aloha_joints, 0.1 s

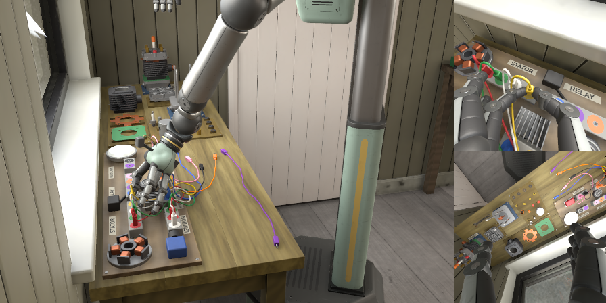R joints 127 -2 -118 79 -68 42 80, 545 39 455, 0 0 -100, 0 100 0, 126, tips 0 -75 145, 23 74 147, 0 74 147, -23 74 147. L joints 65 71 -123 93 -10 -53 -127, 460 605 63, 45 56 -69, 76 -65 -4, 5, tips 0 11 144, 23 -77 145, 0 -12 146, -23 -78 145. Torso joints 910. Base. Camera -32 1587 686, 22 -88 -43, -97 -24 -1
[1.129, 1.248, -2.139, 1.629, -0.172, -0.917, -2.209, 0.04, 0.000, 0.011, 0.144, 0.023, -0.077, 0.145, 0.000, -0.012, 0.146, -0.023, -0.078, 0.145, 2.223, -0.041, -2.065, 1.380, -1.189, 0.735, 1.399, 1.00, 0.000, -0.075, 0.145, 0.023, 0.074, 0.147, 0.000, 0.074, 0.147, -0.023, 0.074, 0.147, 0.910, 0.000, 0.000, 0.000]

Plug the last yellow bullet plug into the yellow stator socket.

[1.111, 1.224, -2.143, 1.594, -0.163, -0.897, -2.199, 0.00, 0.000, -0.013, 0.130, 0.023, -0.078, 0.145, 0.000, 0.026, 0.122, -0.023, -0.078, 0.145, 2.222, -0.051, -2.070, 1.366, -1.189, 0.742, 1.394, 1.00, 0.000, -0.075, 0.145, 0.023, 0.074, 0.147, 0.000, 0.074, 0.147, -0.023, 0.074, 0.147, 0.909, 0.000, 0.000, 0.000]
